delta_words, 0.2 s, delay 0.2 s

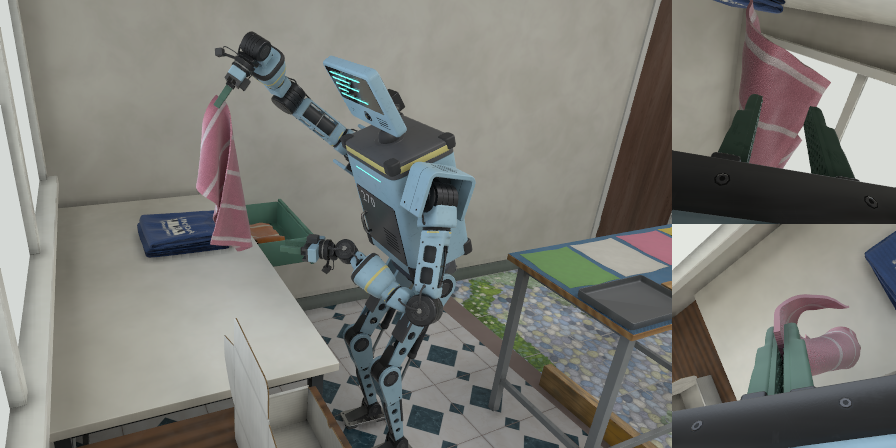R -342 355 1667, -52 81 -28, -14 24 96, 3. L -120 802 1613, -96 8 27, -27 0 -96, 38. Base. Camera 1769, 2 40 91, 100 -6 0

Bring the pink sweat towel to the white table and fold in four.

R right 0 tipaway 0 close 2 B500500500
